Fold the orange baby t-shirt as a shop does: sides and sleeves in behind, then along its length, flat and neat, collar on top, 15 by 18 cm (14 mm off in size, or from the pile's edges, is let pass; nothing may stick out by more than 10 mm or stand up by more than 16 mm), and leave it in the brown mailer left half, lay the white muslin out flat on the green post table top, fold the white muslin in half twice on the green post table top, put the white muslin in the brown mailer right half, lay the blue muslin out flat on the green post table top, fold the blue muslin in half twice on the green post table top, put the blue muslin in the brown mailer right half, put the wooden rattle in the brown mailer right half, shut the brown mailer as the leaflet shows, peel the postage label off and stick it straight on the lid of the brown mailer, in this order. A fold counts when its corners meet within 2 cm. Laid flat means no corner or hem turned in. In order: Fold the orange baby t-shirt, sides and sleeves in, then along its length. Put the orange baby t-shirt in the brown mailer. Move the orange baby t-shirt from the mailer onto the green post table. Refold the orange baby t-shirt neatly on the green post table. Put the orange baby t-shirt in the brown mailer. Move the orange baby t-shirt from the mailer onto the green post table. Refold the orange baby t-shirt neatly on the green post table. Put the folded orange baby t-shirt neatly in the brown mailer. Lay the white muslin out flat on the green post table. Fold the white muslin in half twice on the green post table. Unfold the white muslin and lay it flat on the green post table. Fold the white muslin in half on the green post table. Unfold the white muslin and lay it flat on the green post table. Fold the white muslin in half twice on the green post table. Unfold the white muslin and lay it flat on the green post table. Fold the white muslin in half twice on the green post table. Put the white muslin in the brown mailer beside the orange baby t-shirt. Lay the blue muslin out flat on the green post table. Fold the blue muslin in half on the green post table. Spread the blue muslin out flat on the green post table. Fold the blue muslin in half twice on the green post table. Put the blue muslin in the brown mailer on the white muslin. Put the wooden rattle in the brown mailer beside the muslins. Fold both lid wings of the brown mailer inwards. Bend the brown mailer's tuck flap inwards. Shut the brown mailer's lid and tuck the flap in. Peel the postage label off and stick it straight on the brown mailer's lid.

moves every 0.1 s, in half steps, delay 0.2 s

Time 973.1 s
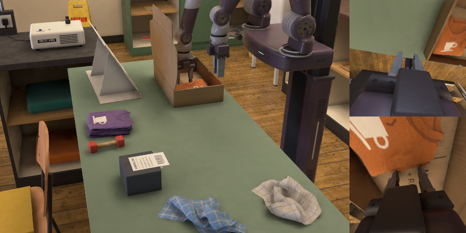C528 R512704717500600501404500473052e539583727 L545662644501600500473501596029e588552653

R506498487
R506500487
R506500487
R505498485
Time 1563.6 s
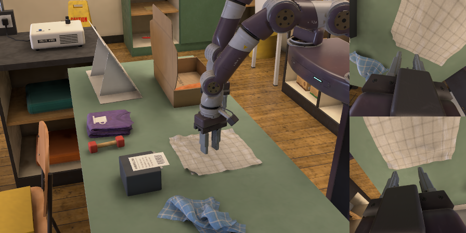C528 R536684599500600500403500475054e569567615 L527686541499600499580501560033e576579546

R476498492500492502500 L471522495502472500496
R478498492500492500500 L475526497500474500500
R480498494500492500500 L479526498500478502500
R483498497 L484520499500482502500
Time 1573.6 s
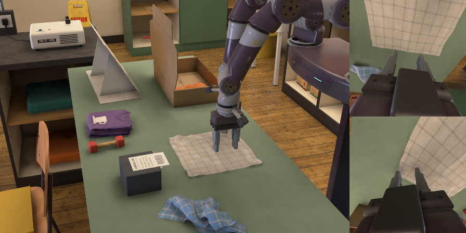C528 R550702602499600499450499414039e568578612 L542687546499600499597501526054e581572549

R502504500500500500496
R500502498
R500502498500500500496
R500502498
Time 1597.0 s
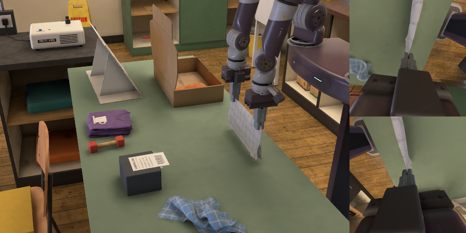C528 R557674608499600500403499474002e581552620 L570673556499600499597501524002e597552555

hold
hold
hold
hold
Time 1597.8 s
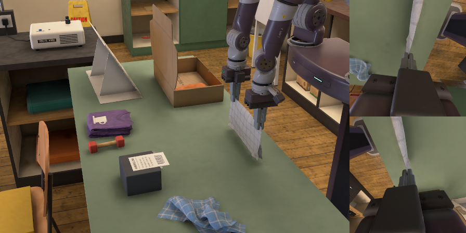C528 R557675608499600500403499474002e581553620 L570674556499600499597501524002e596553555

R485522495 L485522497
R478522494 L480524494
R477522494 L478522494
R477520494 L477520494
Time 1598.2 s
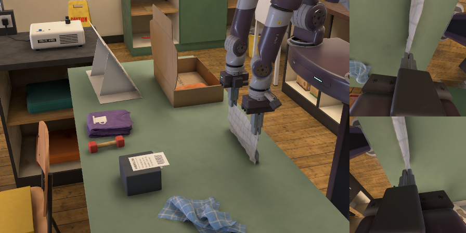C528 R554680607499600500403499474002e576558618 L566679555499600499597501524002e592558554

R477518494 L476518492
R477520494 L476518492
R474520493 L475518495
R474518493 L475520495
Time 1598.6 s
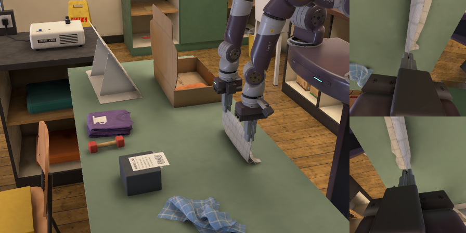C528 R548685606499600500403500474002e572564617 L561684553499600499597501524002e587564553

R477518494 L475520495
R477520494 L477520494
R476520492 L477520494
R478520492 L477520494
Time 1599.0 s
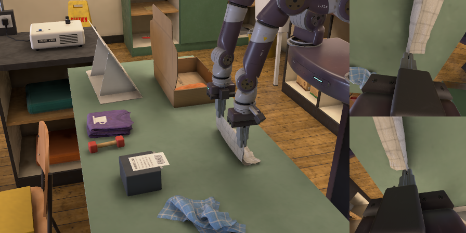C528 R542690604499600500403499474002e568570616 L555689552499600499597501524002e584569552

R478522494 L478520494
R477522494 L478522494
R477522494 L477522494
R478522494 L477520494
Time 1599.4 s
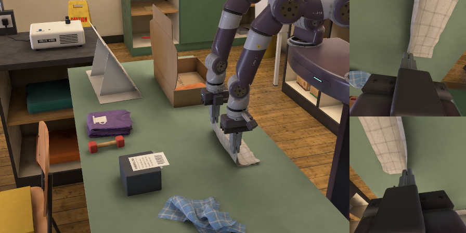C528 R537695603499600500403500474002e565576615 L549694550499600499597501524002e580576551

R478520494 L478520494
R478520494 L478520494
R479518496 L478518494
R481516495498500502500 L481516495501500504500
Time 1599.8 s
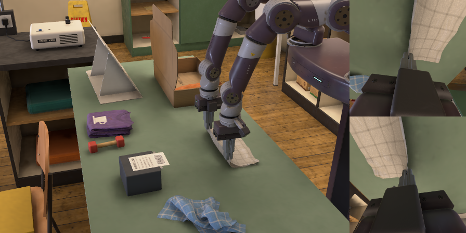C528 R531700601499600500403499474002e562582615 L544699549499600499597501524002e577582550

R483512495499500504500 L483512495499500506500
R487508496497500507500 L487508496497500507500
hold
R500498500
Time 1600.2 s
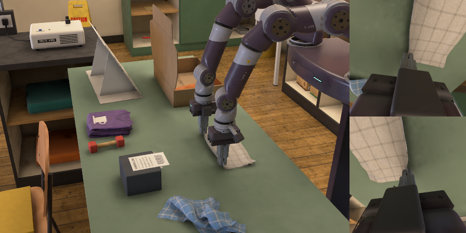C528 R527704600498600500403498474002e560586615 L539703548497600498597503524002e576586550

R500498500500500502500 L502498500500500502500
hold
hold
hold
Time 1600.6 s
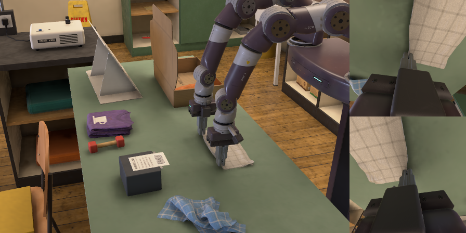C528 R526704600496600499403496474002e560586615 L539703548495600498597505524002e576586550

hold
R500500500500500500510 L498500500500500500507
R498500500500500500517 L496502499500500500517
R496500499 L496502499
R493498497500500500509 L494500499500500500509
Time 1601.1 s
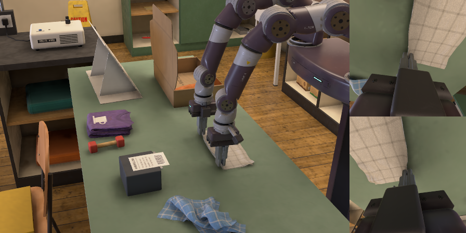C528 R526704600496600499403496474019e560587615 L538703548495600498597505524019e576587550

R491498498 L494498499
R492498500500500500510 L493498497500500500510
R492498500 L491498498
R491496498 L491496498
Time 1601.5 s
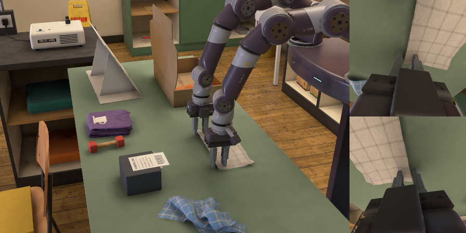C528 R524704600496600499403496474038e559588615 L536704547496600498597505524038e575588550

R495484497500500502500 L494484499
R500470498 L498470498500500502500
R500460500498500502500 L500458498499500504500
R500454500498502502506 L502452498498500502503
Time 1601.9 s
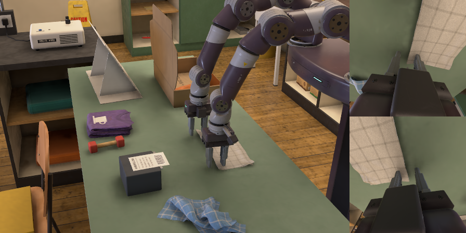C528 R522702599496600499403495474038e560585615 L534702547495600498597505524038e576585549

R502460498500514500500 L503454495502500502500
R506468497500524498504 L507462493506500501500
R511474494500530498500 L510468488508500499500
R517476491500532498504 L515470481508500499500
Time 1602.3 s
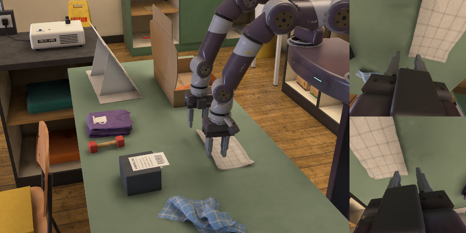C528 R522694599495600499402494481048e562578615 L535692546493600499597507524041e579577548

R522478488502534498500 L518472478508500499500
R524480485502534498504 L522476476510500498500
R526484485500532498500 L525478473510500500500
R528486485499532496505 L525478473508500500503
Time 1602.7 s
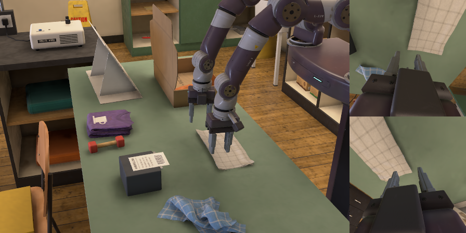C528 R526689596496600500400496507056e565574613 L538686541494600505597505524041e582572542

R527488483499532496500 L525480473508500499500
R527492483500534498504 L525484473508500499500
R525494483500534498500 L522484476508500499500
R521496484500532498504 L520484478508500500503
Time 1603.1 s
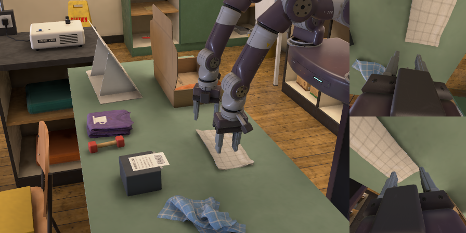C528 R531686593498600500405498532065e568571611 L543682535494599512597503524044e585567536

R520498486498532498500 L521486480508500500500
R518498486498532498504 L521488482508500500500
R517498484500532500500 L519488482507500503500
R517498484500534500504 L519488482507502503505
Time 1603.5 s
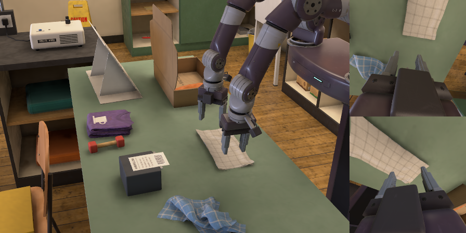C528 R536686589499600500417499555073e570570609 L547679530494598519597501524047e589565531

R517498484500534500500 L519488482508500500500
R517498484500532500504 L519490484508500500500
R517500484500532500500 L517490483509500502500
R517500484498532500504 L517490484509500502505
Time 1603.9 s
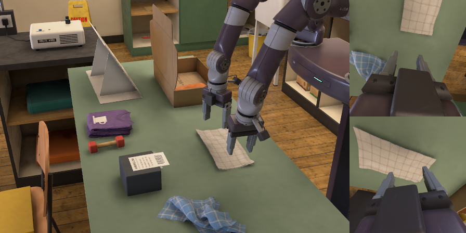C528 R539686585499600501434499575081e572570606 L551676526492597525597502524052e592564526

R517498484498532500500 L519490484506500501500
R515498485500532500503 L519490484506500501500
R513498485500530500500 L517490484509500502500
R514498487500526500500 L516492487506500501503
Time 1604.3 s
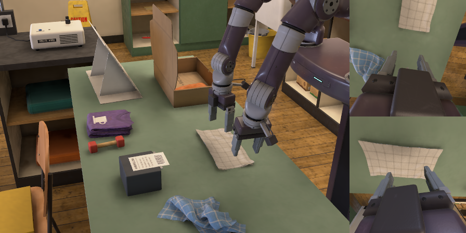C528 R543686581499600500455499589088e574570603 L555675521491595530597502524057e595563522

R512498490500520500500 L512494490504500501500
R509498494498516500500 L509494494504500501500
hold
R502498502500502500500
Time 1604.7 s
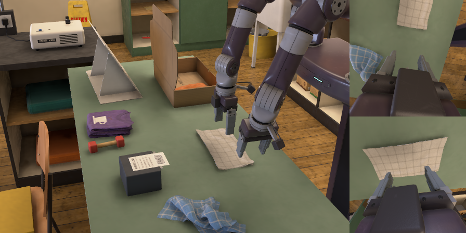C528 R545686578499600501472499596088e575570602 L558673518490593535597502524060e597563519

hold
L502498502
hold
hold
